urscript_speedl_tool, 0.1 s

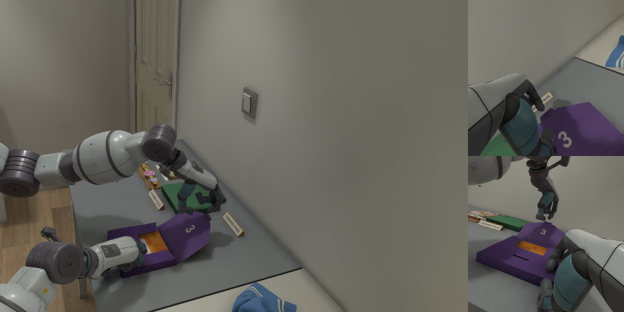R -219 695 804, 3 88 48, 83 -29 48, 9, tips 24 38 133, 26 79 135, 9 54 93. L -41 630 991, 2 100 0, -96 2 -26, 24, tips 24 -27 133, 25 -87 134, 9 -54 92. Base. Camera 713, 4 40 91, 100 -9 0

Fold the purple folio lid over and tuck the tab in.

speedl(in_tool([0.000, 0.000, 0.000, 0.00, 0.00, 0.00]), a=5) # right
rq_move(236) # right
set_thumb([0.000, 0.000, 0.000]) # right
set_index([0.000, 0.000, 0.000]) # right
set_middle([0.000, 0.000, 0.000]) # right
speedl(in_tool([-0.003, -0.023, 0.067, 0.00, 0.00, 0.00]), a=5) # left
rq_move(199) # left
set_thumb([0.000, 0.000, 0.000]) # left
set_index([0.000, 0.000, 0.000]) # left
set_middle([0.000, 0.000, 0.000]) # left
set_base([0.000, 0.000, 0.00])
